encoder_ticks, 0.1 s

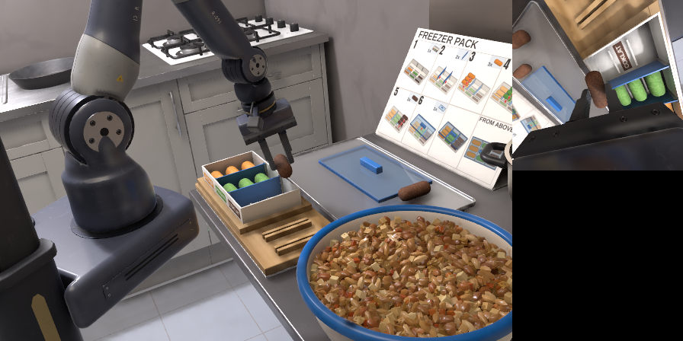R joints 21 32 118 -8 18 -56, 392 -139 881, 18 -12 -98, -66 73 -21, 29. Torso joints 526. Base. Camera -454 -709 1347, 72 55 -43, 54 -83 -14
2289,2416,3386,1954,2252,1411,29,526,0,0,2048

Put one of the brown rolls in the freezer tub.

2301,2398,3438,1924,2199,1302,20,526,0,0,2048
